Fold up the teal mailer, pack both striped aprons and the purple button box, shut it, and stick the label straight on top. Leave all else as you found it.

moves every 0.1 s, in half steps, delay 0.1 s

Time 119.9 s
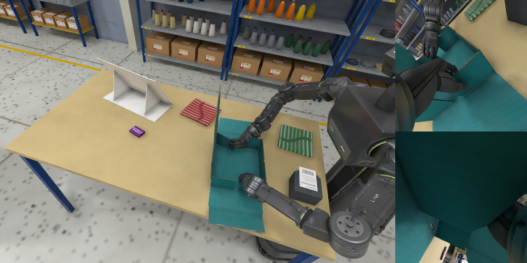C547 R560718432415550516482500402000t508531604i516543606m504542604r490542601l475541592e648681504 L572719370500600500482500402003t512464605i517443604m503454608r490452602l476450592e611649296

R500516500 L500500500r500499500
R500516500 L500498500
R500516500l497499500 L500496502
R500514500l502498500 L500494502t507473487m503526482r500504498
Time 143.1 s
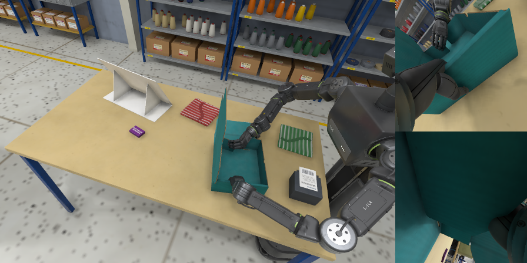C547 R561719432416552514483500401000t509533603i519544606m503543605r489543601l475542592e647680503 L561723369499600504489504401004t512471604i516455603m504454603r490454601l476453591e613666301

L504526501i500510495
Ri501483492m500497499l502499500 L504526501
Ll501501500
Lt504470485
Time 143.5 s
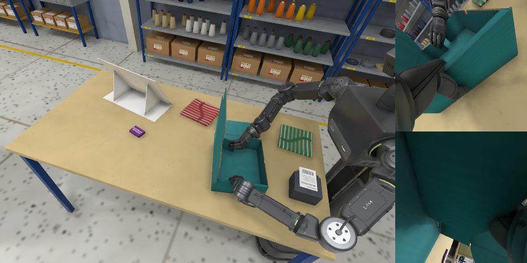C547 R561719431416552514483500401000t509533604i516544606m503543605r489543601l475542592e647680503 L560723369498600502489502401004t512471604i516455603m504454603r490453601l476453591e613666301

Rt507521491i499485494m501498499l500498499
hold
Ri498487495 Lt503477490i501508497m500503499
Ri497490496m500497499l500499500 L504528501499500496500t501492498i500503499m500501500
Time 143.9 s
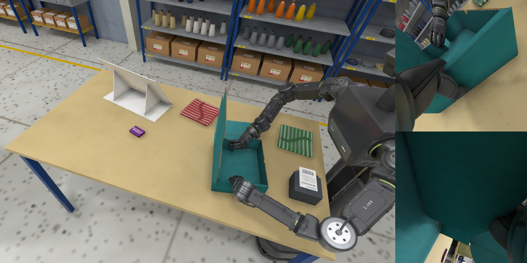C547 R561719432415551514483500401000t510532604i520543606m503543605r490543601l475541592e647680503 L560723369498600502489502401004t512471604i516455603m504454603r490453601l476453592e613666301

Ri497489495 L504528501497500495500t500501500i500499500m500499500r500499500l500499500
Ri498486494 L504530501t500501500m500498500r500498500l500498500
L502530498495500495500t500501499i500498500m500497500r500497500l500497500
Rt506522490i498488495m500499499l499499500 L502530498t500501499i499497500m500497500r500497500l500497500
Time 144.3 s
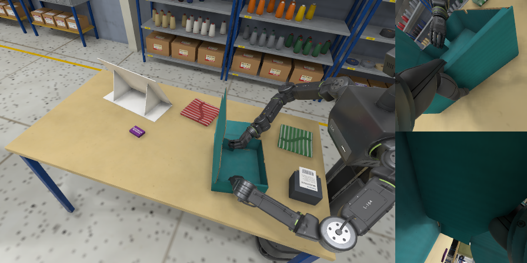C547 R561719432415551515483500401000t510530604i522541605m503542605r490542601l475541592e648680503 L560724369497600502490501401009t512474604i516453603m504452603r490452601l475452591e613666302

Rt505524490i495496499l502498499 L502530498t500501499i499497500r500497500l500497500
Lt500501500i500499500
Ri496491496 Li500501500l501499500
Ri498486494
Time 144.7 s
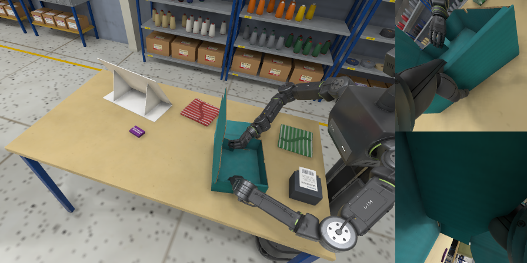C547 R561719432416552515483500401000t509532604i518544606m503543605r490543601l475541592e647680503 L560724369497600501490501401012t512476604i516451603m504450603r490449601l475449591e613666302

Lt500501500i501498501m500498501r500498501l501495500
Li501496501r500497501l501495500
Ri497490496l501499500 Lt500496501i502500502m499501502r499503501l502505500
L503526497l502505500
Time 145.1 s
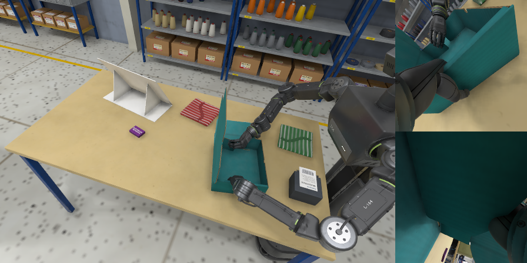C547 R561719432416552515483500402000t509531604i518543606m503542605r490542601l475541592e647680503 L560724369497600501490501401013t512475604i517449605m503449605r489449602l476449592e613666302

L503524497i501503501m500503501r500505500l501505500
Ri499487495 L503522497t501500500i500506500m500505500r500506500l501505500
L503518497i500507500m500505500r500506500
L503516497i500506499m500505500r500504500l501504500
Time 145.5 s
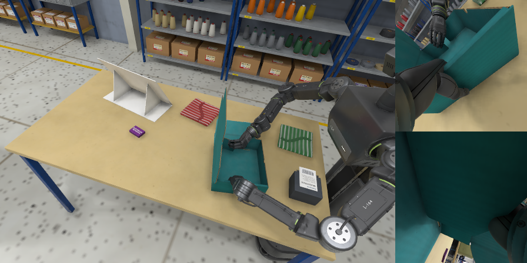C547 R561719432416552515483500401000t509531604i520542606m503543605r490542601l475541592e647680503 L560724369497600501490501401008t512474605i518454606m503453606r489454603l476454592e613666301

Rt506523490i497491496 L503514497t500496499i500503499m500501500l501500500e495496505
L503512497t501484495i499508496m500503498r501504498l501501500
L503510497t503473489i498515493m500506496r501505498l501502499
Ri498486494l501498499 L503508497t504468484i498519490m501509494r501507497
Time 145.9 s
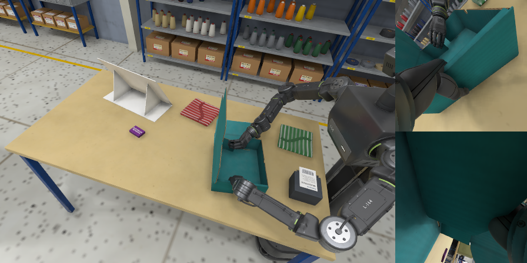C547 R561719432416552515483500401000t509533604i518544606m503544605r489543601l475541592e647680503 L560724369498600501490501401005t512472604i519455606m503454605r489454603l476454592e613665301

L503506497t504469485m501508495l502503499
L503504497i495519491m501509496
L503506497
L502512498
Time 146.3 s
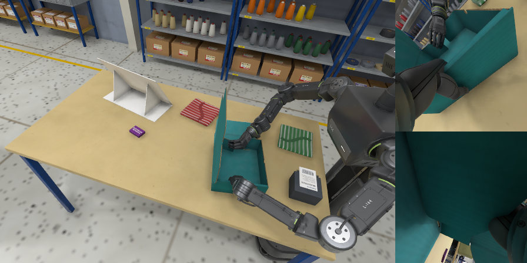C547 R561719432416552515483500401000t509533604i517544606m503544605r489543601l475542592e647680503 L561723369498600500489500401004t512471604i519456606m504455605r489455603l476455592e612664301

L503520497
L503526497
L503530497
Lt504468484l501502499
hold
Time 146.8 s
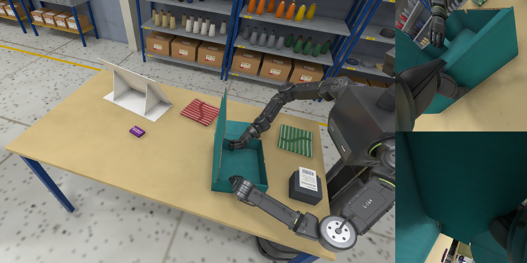C547 R561719432416552514483500401000t509533604i517544606m503544605r489543601l475542592e647680503 L560724369497600501489500401004t512472604i519456606m504455605r489455603l476455592e612665302

hold
Lt504471486i498517492m500507496r501505498
L503530497t503475489i498514494m500506497l501501500
L503532497t503478491i499513494m500505497r501504498
Lt502480493i500511496m500504498
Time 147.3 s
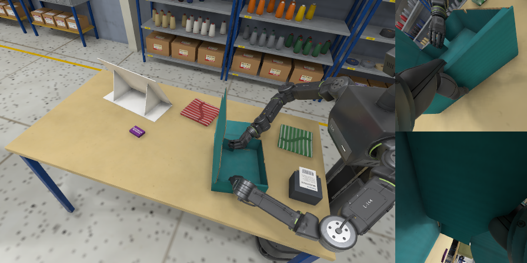C547 R561719432416552514483500401000t509533604i517544606m503544605r489543601l475542592e647680503 L560724369497600501489500401004t513472605i520456606m503455605r489455603l476455592e612665302

Lt502482494
Rt506521491i499485494l500498499 Lt501483494i497509496m500503498r501503499
Lt502484494
Lt502484495
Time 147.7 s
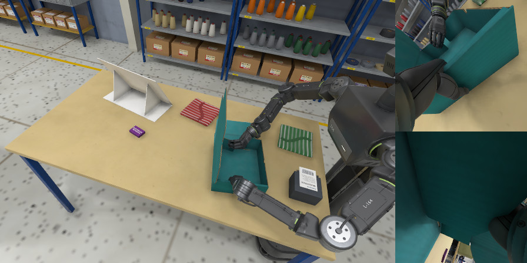C547 R561719432416552514483500401000t509533604i516544606m503543605r489543601l474542592e647680503 L560724369497600501489500401005t512473605i518456606m503455605r490455603l476455592e612665302

Ri500484493l500499500 Lt502485495i499508497m500503499r500503499
hold
L503530495499500494500t502482494i498510496
Ri498487494 L503520495504500493500t503473488i498515493m501506497r501505498l501502499
Ri498488495l500498499 L503510495510500492500t504468484i498518491m501508496
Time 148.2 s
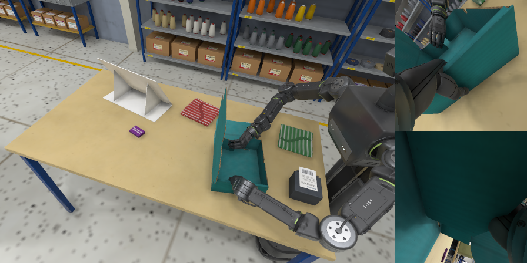C547 R561719432416552514483500401000t509532604i519543606m503543605r490543601l475542592e647680503 L560724369497600501490501401005t513473605i518456606m503455605r489455603l476455592e613665301

L503498497514500493500t504467484
L503492497516500493500i499518491
Rt505522490i496491496l499499500 L503496497
L502504498507498495500t505466483
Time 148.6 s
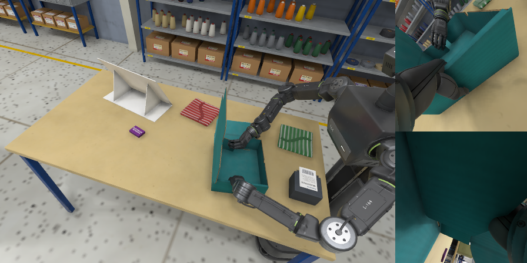C547 R561719432415551514483499401000t510532604i522543606m503543605r490543601l475542592e648681503 L561723369499600506489506401004t512473605i517457605m503456605r490456603l476456591e614666301

L502510500501498496500
Rt505520491i496487495l500498499 L502518500497498497500
L502522500494498499500
Ri497485494 L502526500492498498500
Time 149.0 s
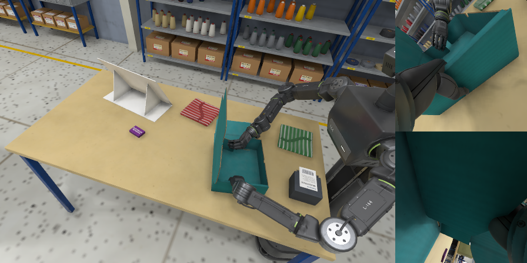C547 R561719432416552514483500401000t509534603i518545606m503544605r489543601l475542592e647680503 L561723369499600505489505401004t512473605i517457605m503457604r490456602l476456591e613666301

Ri499484493 L502526500
hold
Ri500483492
hold
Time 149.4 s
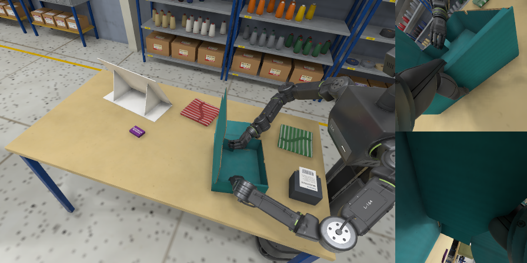C547 R561719431416552514483500401000t508533603i516544606m503544605r489543601l474542592e647680503 L561724369498600503489502401004t512473605i517457605m503456604r490456602l476456591e613666301

hold
Ri499485494 L502526500497500495500t502482494i500509496m500503498r500502499l501501500
L502528500t500499500i500500501m500501500r500501500l500500501
L502530498495500495500t500501500i500499500m500499500r500499500l500499500
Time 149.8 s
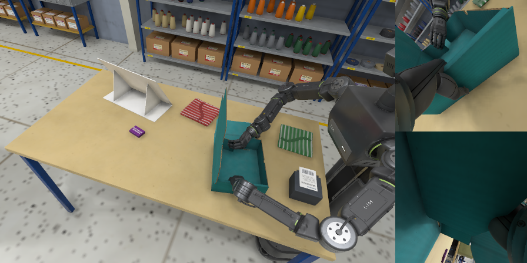C547 R561719432416552514483500401000t509533603i517544606m503544605r489543601l474542592e647680503 L561724369498600503489502401004t512473605i518457605m503456604r490456603l476456592e613666302

Lt500501500i499498500m500498500r500498500l500498500
Ri500484493l500499500 L502530498495500495500t500501500i500497500m500497500r500497500l500498500
Lt500502499i500498499m500497500r500497500l500496500
Lt500505499i500489499m500493500r500493499l500491500
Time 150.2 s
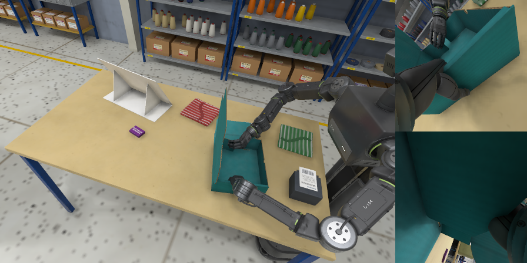C547 R561719432416552514483500401000t509533603i517544606m503543605r489543601l474542592e647680503 L560724369497600502490502401009t512476605i517456606m503454605r490453603l475454592e613666301

Lt500503499i500487498m500493500r500493500l501493500
Lt500499500i500489499m500495501r500494500l500494500
Lt500497500i500497500l502497500
Lt500495501i500501501m500502501r500504500l502504500
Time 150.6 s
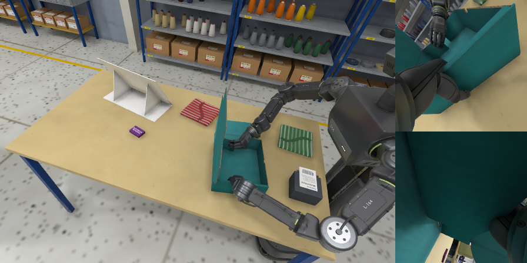C547 R561719432416552514483500401000t509533603i517544606m503543605r489543601l474542592e647680503 L560724369497600502490501400020t512477604i517443605m503446605r490446602l475445592e613666301

L505526497t500494500i500502501m500505500r500505500l501506500
L503524497t500494500i500504500m500506500r500506500
L503522497t500499500i500505500m500506500r500506500l500506500
L503520497i500505500m500506500r500506500l501506500
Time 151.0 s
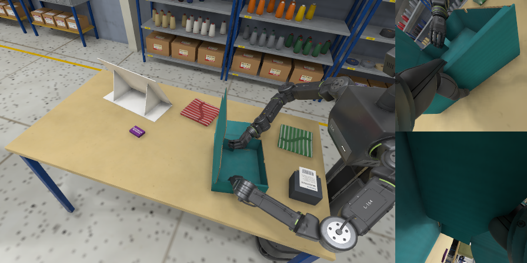C547 R561719432416552514483500401000t509533603i517544606m503543605r489543601l474542592e647680503 L560724369497600501490501401013t512475605i517447605m503452606r490451602l476451592e613665301

L503518497i500505500m500506499r500506500
L503516497i500505500m500501499r500501499
L503514497i500505500l501500500
L503512497i500506500
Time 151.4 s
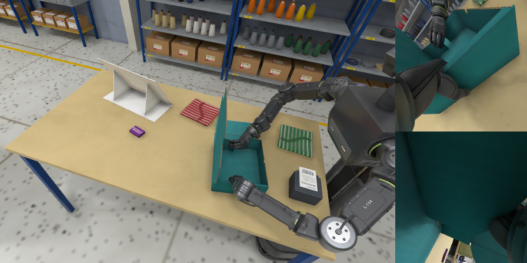C547 R561719432416552514483500401000t509533603i517544606m503543605r489543601l474542592e647680503 L560724369497600501490501401009t512475605i517453606m503455606r489455603l476455592e613665301

Lt501491498i500503499m501503499r500501499l501502499
L502510498t502479493i500508496m501506498r500502499
L502508498t504469486i499513492m501509496r501504499
L502506498t505467484i499515492m500510495r501504498
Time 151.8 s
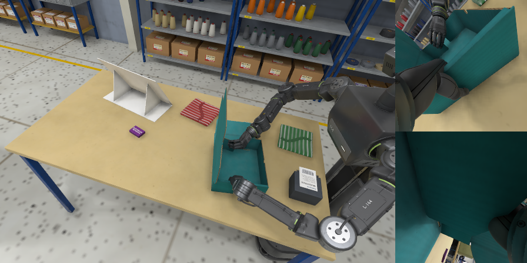C547 R561719432416552514483500401000t509533603i517544606m503543605r489543601l474542592e647680503 L561724369498600501490501401005t512473605i518456605m504455606r489455602l476455592e613665301

L502504498m500510495r501505498l502503499
L502502498
L502500498t505468484i501515493r500504498
L502502498
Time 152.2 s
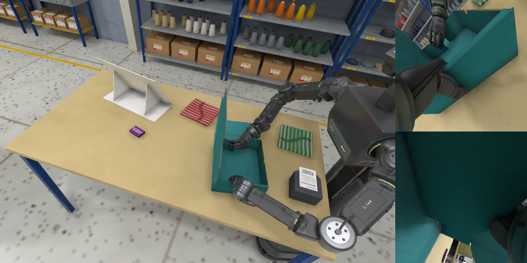C547 R561719431416552514483500401000t509533603i517544606m503543605r489543601l474542592e648680503 L561723369499600500489500401004t512472604i516456605m502455606r489455602l476455592e613665301

L502508498
L502516498
L502522498
L502528498m502511494
L502530498
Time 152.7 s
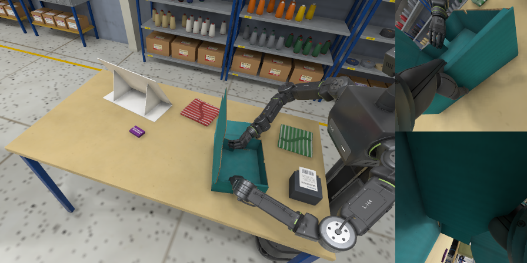C547 R561719432416552514483500401000t509533603i517544606m503543605r489543601l474542592e647680503 L561724369498600501489500401004t512472605i516456605m501456605r489455602l476456592e613665302

Lm503509495r501503499
hold
hold
Lt504470486i500513494
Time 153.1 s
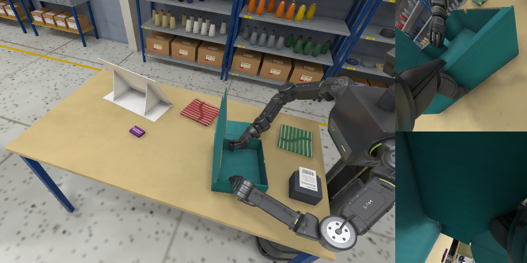C547 R561719432416552514483500401000t509533603i517544606m503543605r489543601l474542592e647680503 L561724369497600501489500401004t512472605i517456605m503456605r490455602l476456592e613666302

L502530498t503474489i500511495m501507497r500502499l501502499
L503532497t503477491i500509496m501506497
L503534497t502480492i499508496
Lt502481493i500507497m500505497r500501500l502501500
Lt502482494i500506498m500505498
Lt502483495l501501500
Lt502484495i500506498
Li499505498m500504498
